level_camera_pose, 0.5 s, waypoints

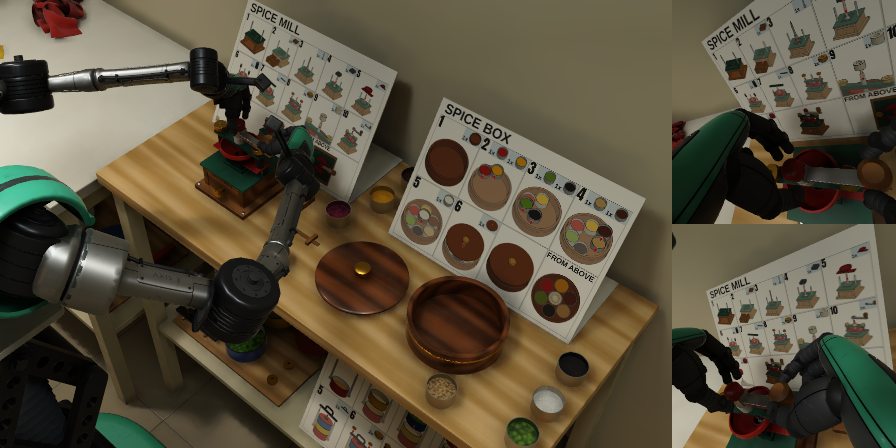R -132 1052 1228, -66 47 58, 66 0 75, 10, tips 16 29 124, 16 64 125, 7 45 63, -10 43 56, -22 42 51. L -199 1051 1290, -1 100 0, -20 0 -98, 36, tips 15 -20 125, 24 -71 125, 6 -71 125, -10 -40 66, -21 -39 59. Base. Camera 1231, 0 72 69, 100 0 0
R467763557434547558566500575010t500500500i500500500m500500500r500500500l500500500 L450763572499600500480500402036t500500500i500500500m500500500r500500500l500500500 B500500500

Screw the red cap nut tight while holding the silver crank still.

R467763557434547558566500575000t500511497i502489497 L451763572499600500480500402016t500486500i500511500m500511500
